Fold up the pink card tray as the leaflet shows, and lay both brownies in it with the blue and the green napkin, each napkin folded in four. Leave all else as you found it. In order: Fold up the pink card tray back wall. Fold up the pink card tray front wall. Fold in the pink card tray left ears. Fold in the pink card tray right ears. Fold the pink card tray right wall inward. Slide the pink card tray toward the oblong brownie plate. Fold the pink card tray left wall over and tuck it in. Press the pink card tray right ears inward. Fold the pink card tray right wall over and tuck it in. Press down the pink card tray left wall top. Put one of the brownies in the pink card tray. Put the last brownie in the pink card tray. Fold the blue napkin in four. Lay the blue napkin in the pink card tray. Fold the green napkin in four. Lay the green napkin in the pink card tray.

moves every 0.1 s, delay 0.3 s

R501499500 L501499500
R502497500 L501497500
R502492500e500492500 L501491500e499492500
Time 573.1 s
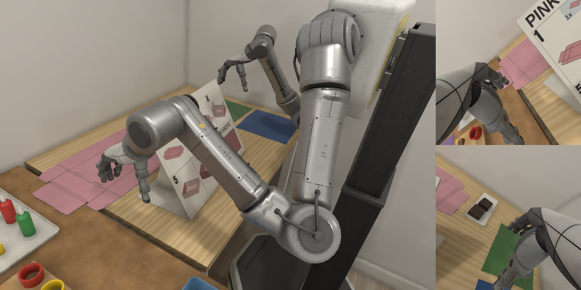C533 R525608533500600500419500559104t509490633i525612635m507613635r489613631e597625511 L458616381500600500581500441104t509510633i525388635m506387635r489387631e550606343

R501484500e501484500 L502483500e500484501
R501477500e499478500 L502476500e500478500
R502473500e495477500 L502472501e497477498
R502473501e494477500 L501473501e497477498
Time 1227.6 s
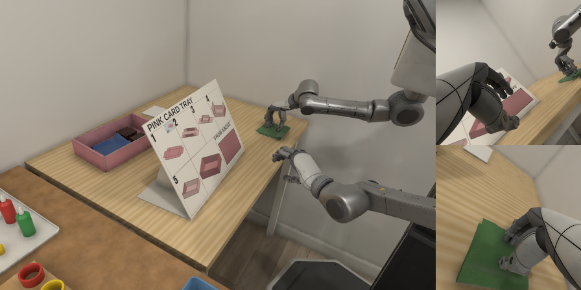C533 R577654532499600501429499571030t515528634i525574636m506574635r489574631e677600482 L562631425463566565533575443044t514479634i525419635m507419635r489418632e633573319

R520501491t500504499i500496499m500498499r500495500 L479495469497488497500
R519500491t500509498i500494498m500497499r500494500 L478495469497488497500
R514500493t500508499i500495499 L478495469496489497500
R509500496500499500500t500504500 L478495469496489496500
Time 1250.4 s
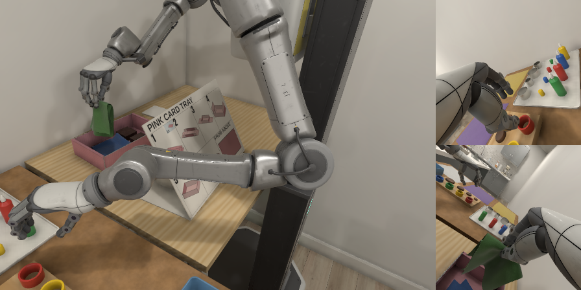C533 R411604463485595473453469417000t517542635i526555636m507555637r489551632e482526556 L422620350458591494590542514044t514479634i525419635m507419635r489418632e552585372

R482502484499500501500t503525490
R485505483498500501500t503525490
R488507482t503525490
R489508481498500502500t503525490
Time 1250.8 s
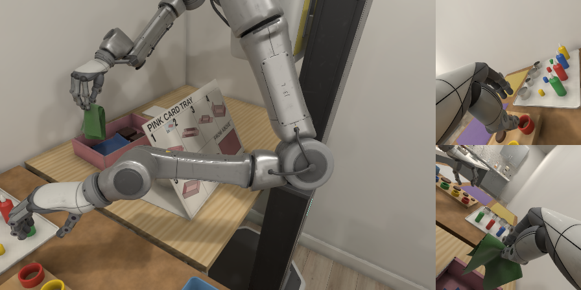C533 R405605457484595472453468418000t517542635i526555636m507555637r489551632e478527548 L422620350458591494590542514044t514479634i525419635m507419635r489418632e552586372

R491509483498500502500t503525490
R496513490498501502500t503525490e503523484
R500516497t503525490e507524490
R501517501498500501500t503525490e507522491
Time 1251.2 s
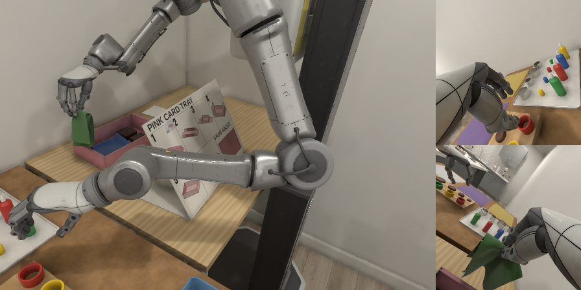C533 R398608450483594470454466418000t517542635i526555636m507555637r489551632e475531538 L422620350458591494590542514044t514479634i525419635m507419635r489418632e552585372

R501517501498500501500t503525490
R501517500t503525490
R502516500499500502500t503525490
R504513503t503525490
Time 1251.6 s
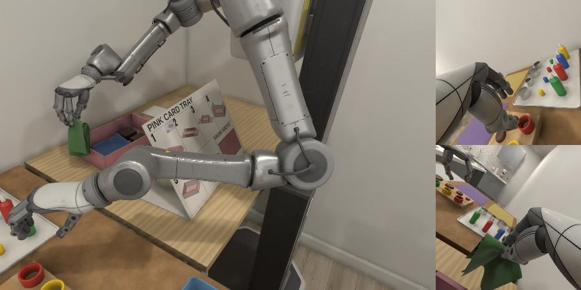C533 R397614447482593468454463419000t517542635i526555636m507555637r489551632e477540532 L422620350458591494590542514044t514479634i525419635m507419635r489418632e552585372

R505511507499500501500t503525490
R505509508t503525490
R507509509499500501500t503525490
R508508511498500501500t503525490
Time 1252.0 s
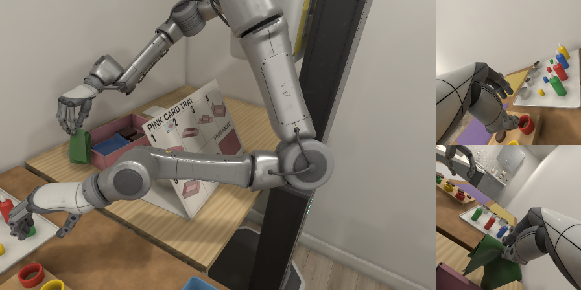C533 R397621447480592466455461420000t517542635i526555636m507555637r489551632e480547530 L422620350458591494590542514044t514479634i525419635m507419635r489418632e552585372

R510508513t503525490
R510508513499500501500t503525490
R510508514499500501500t503525490
R510507513498500501500t503525490
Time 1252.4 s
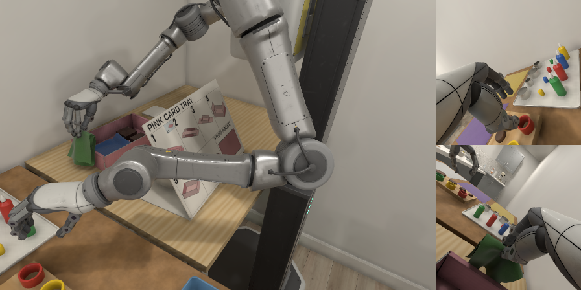C533 R399626451479591464455459421000t517542635i526555636m507555637r489551632e483551532 L422620350458591494590542514044t514479634i525419635m507419635r489418632e552585372

R509506512t503525490
R505503507t503525490
Rt503525490
Rt503525490
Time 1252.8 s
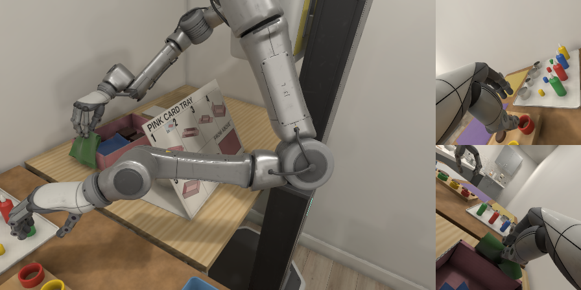C533 R403629456478590463455457422000t517542635i526555636m507555637r489551632e487555537 L422620350458591494590542514044t514479634i525419635m507419635r489418632e552585372

Rt503525490
R502499500t503525490
Rt503525490
R503498501t503525490
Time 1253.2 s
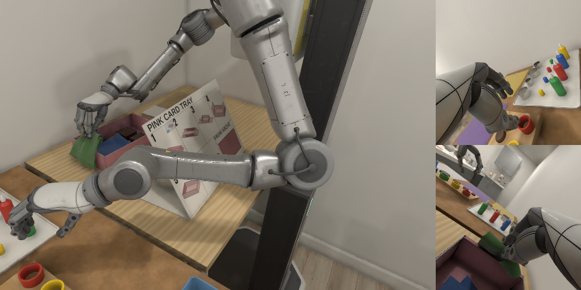C533 R403630458478590462455456422000t517542635i526555636m507555637r489551632e488556538 L422620350458591494590542514044t514479634i525419635m507419635r489418632e552585372

Rt503525490
R503498501t503525490
Rt503525490
Rt503525490
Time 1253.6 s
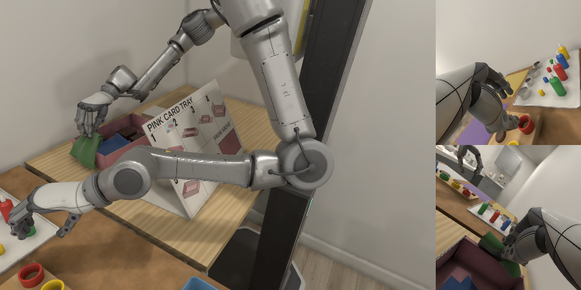C533 R404630458478590462455456422000t517542635i526555636m507555637r489551632e488556539 L422620350458591494590542514044t514479634i525419635m507419635r489418632e552585372

R501499500t503525490
Rt503525490
Rt503525490
Rt503525490
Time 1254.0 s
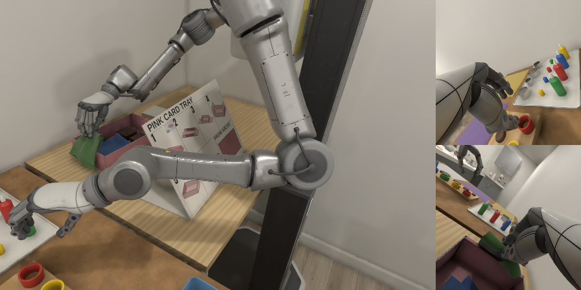C533 R404630458478590462455456422000t517542635i526555636m507555637r489551632e488556539 L422620350458591494590542514044t514479634i525419635m507419635r489418632e552585372

R502499502t503525490
R505502506499500500500t503525490
R509506511498500501500t503525490
R510507513t503525490
R510507514499500501500t503525490
R509507514499500501500t503525490
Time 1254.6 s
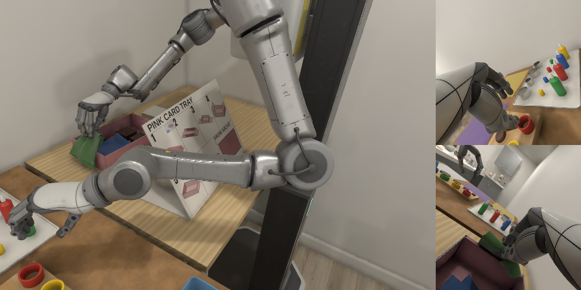C533 R404630458478590462455456422000t517542635i526555636m507555637r489551632e489556540 L422620350458591494590542514044t514479634i525419635m507419635r489418632e552585372

R509507512t503525490
R509507511499500500500t503525490
R509506511t503525490
R509506511t503525490
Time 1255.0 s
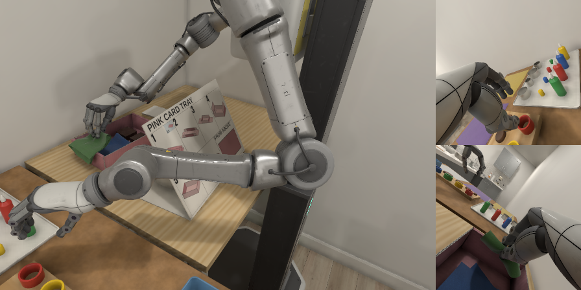C533 R408634464477589460456454423000t517542635i526555636m507555637r489551632e493560544 L422620350458591494590542514044t514479634i525419635m507419635r489418632e552585372

R508506511t503525490
R508506512t503525490
R508506511t503525490
R508506510t503525490
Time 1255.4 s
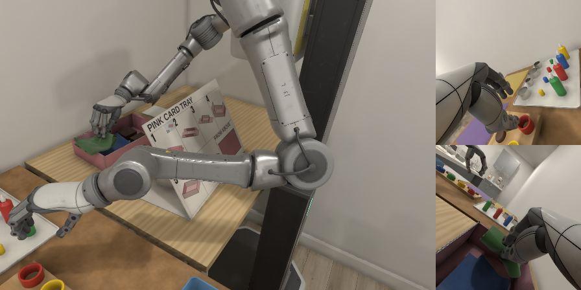C533 R411637468477588459456453423000t517542635i526555636m507555637r489551632e497562547 L422620350458591494590542514044t514479634i525419635m507419635r489418632e552585372

R508507510t503525490
R508506511t503525490
R507505510t503525490
R504503506t503525490
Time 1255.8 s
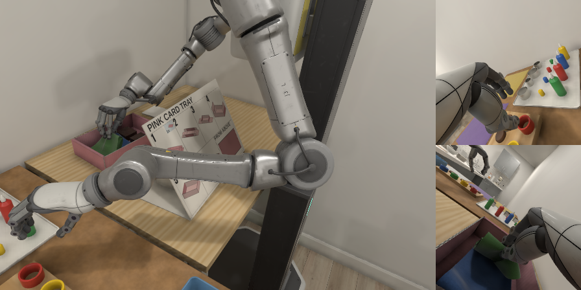C533 R414640473477588459456453423000t517542635i526555636m507555637r489551632e499563550 L422620350458591494590542514044t514479634i525419635m507419635r489418632e552585372

Rt503525490
Rt503525490
Rt503525490
Rt503525490
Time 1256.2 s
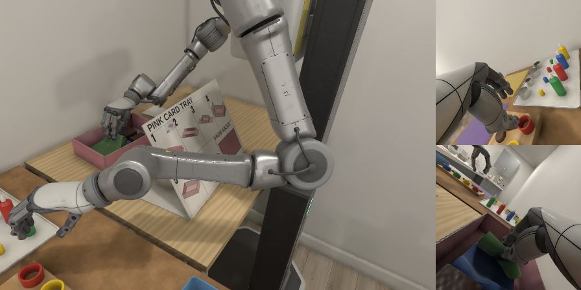C533 R416643477477588459456453423000t517542635i526555636m507555637r489551632e502564551 L422620350458591494590542514044t514479634i525419635m507419635r489418632e552585372

Rt503525490
Rt503525490
R501498501t503525490
Rt503525490
R501499500t503525490
Rt503525490
Rt503525490
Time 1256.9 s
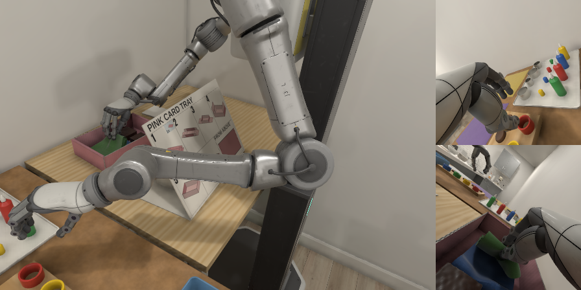C533 R416643477477588459456453423000t517542635i526555636m507555637r489551632e501564551 L422620350458591494590542514044t514479634i525419635m507419635r489418632e552585372

Rt503525490
R502501502t503525490
R503504504501500500500t503525490
R504507505t503525490
R505507505501500499500t503525490
R504506504501500499500t503525490
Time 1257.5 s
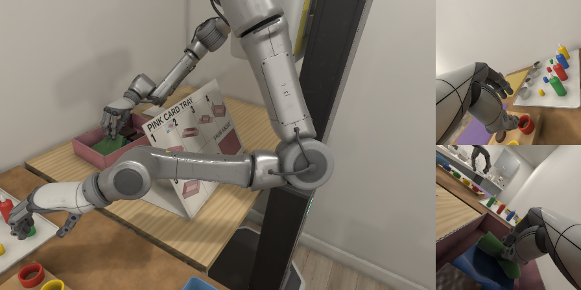C533 R416643477477588459456453423000t517542635i526555636m507555637r489551632e501564551 L422620350458591494590542514044t514479634i525419635m507419635r489418632e552585372

R503505503502500499500t503525490
R503506503502500499500t503525490
R503505503502500499500t503525490
Rt503525490
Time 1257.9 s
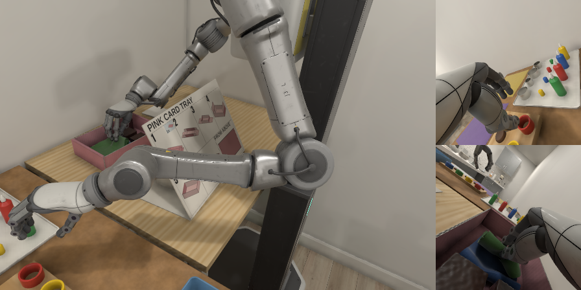C533 R417646479478589461456455423000t517542635i526555636m507555637r489551632e502565551 L422620350458591494590542514044t514479634i525419635m507419635r489418632e552585372

R502500500501500500500t503525490
Rt503525490
Rt503525490
Rt503525490
